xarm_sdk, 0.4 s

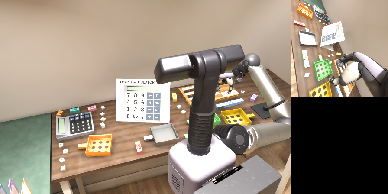R 358 -421 277, 0 -1 -100, 97 24 0, 42, tips 13 12 105, 20 67 105, 5 67 105, -8 34 55. Base. Camera -356 389 995, 71 -39 -59, -51 -86 -5
arm.set_servo_cartesian([358.3, -421.3, 276.5, -179.8, 0.5, 103.8])
arm.set_gripper_position(444)
arm.move_thumb(12.7, 11.8, 104.6)
arm.move_index(19.7, 66.5, 105.4)
arm.move_middle(5.2, 66.6, 105.4)
arm.move_ring(-8.0, 33.9, 55.4)
base.move(0.0, 0.0, 0.0)

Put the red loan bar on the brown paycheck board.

arm.set_servo_cartesian([398.6, -286.9, 219.7, -180.2, -0.1, 122.7])
arm.set_gripper_position(330)
arm.move_thumb(12.7, 17.0, 104.1)
arm.move_index(19.7, 62.4, 105.0)
arm.move_middle(5.2, 63.0, 104.9)
arm.move_ring(-8.0, 33.9, 54.4)
